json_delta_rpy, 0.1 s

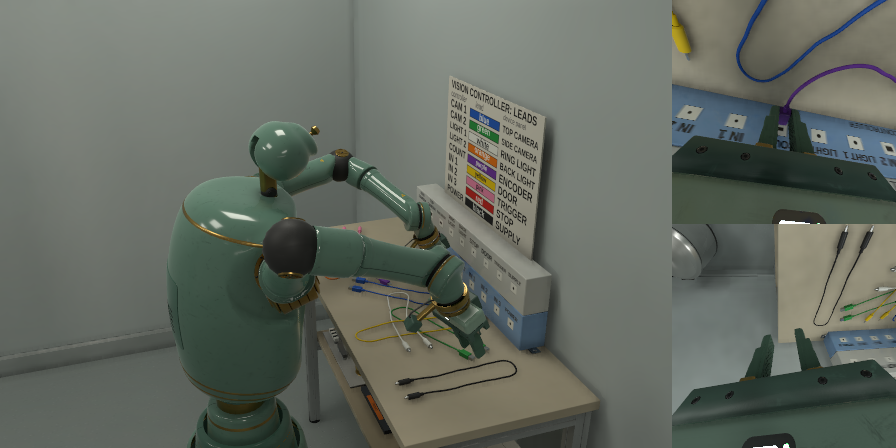R 409 -429 1017, 41 10 -91, -24 97 0, 31. L 616 126 860, 43 0 -90, 0 100 0, 15. Base. Camera -135 -1414 1766, 25 88 -40, 96 -28 -3

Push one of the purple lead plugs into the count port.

{"left": {"position": {"x": 2.0, "y": -0.4, "z": 0.1}, "grip": 0.00}}
